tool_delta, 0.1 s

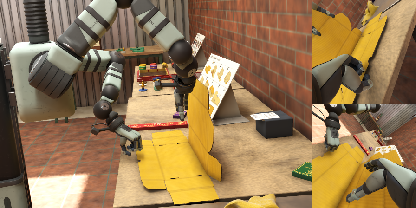R 56 348 1210, -1 100 3, -3 -4 100, 81, tips 13 -11 103, 18 89 104, 3 90 105, -11 90 102. L -118 520 1297, 10 99 -4, -92 11 37, 0, tips 14 -24 91, 17 -28 64, 5 -36 62, -9 -34 56. Base. Camera 537, -2 25 97, 100 7 0

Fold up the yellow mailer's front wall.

R496499547500500500500t501500500i500501500m500500500r500500500 L500500500500500500501t500500500i500500500m499500500r500500500 B500500500
